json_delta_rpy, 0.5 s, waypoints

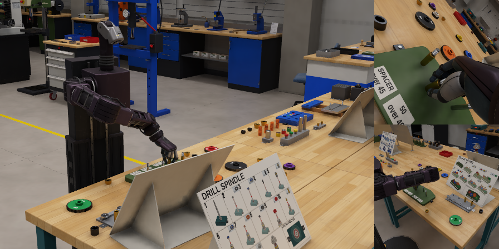R 359 132 907, 0 0 -100, 78 62 0, 12, tips 12 26 104, 21 51 105, 4 52 105, -9 36 47, -18 35 43. Base. Camera 2007 -935 1671, -78 55 -29, 57 82 2

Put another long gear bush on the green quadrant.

{"arm": {"position": {"x": 0.1, "y": 0.0, "z": -0.3}, "grip": 0.31, "thumb": {"thumb_x": 0.0, "thumb_y": -6.6, "thumb_z": 0.0}, "index": {"index_x": 0.0, "index_y": 7.7, "index_z": 0.1}, "middle": {"middle_x": 1.2, "middle_y": 5.7, "middle_z": 0.0}, "ring": {"ring_x": 0.5, "ring_y": -2.5, "ring_z": 4.1}, "little": {"little_x": 0.3, "little_y": -1.1, "little_z": 5.2}}, "base": {"forward": -0.1, "left": -0.2, "turn_left": 0.0}}
